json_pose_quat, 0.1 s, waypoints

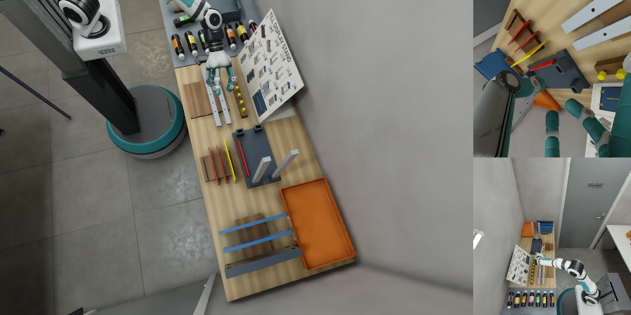R 547 -455 197, -1 -70 -72, 100 -1 0, 37, tips 0 -27 147, 113 -36 129, 15 21 147, -15 22 146, -113 -37 129. Base. Camera 422 -1014 1026, 11 29 -95, 96 -27 3
{"arm": {"position": [0.547, -0.455, 0.197], "rotation": [0.263, 0.659, 0.651, -0.269], "gripper": 0.037, "thumb": [0.000, -0.027, 0.147], "index": [0.113, -0.036, 0.129], "middle": [0.015, 0.021, 0.147], "ring": [-0.015, 0.022, 0.146], "little": [-0.113, -0.037, 0.129]}, "base": [0.000, 0.000, 0.000]}

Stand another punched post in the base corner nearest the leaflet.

{"arm": {"position": [0.533, -0.421, 0.154], "rotation": [0.180, 0.686, 0.679, -0.189], "gripper": 0.036, "index": [0.113, -0.037, 0.128], "ring": [-0.016, 0.021, 0.147], "little": [-0.113, -0.036, 0.129]}}
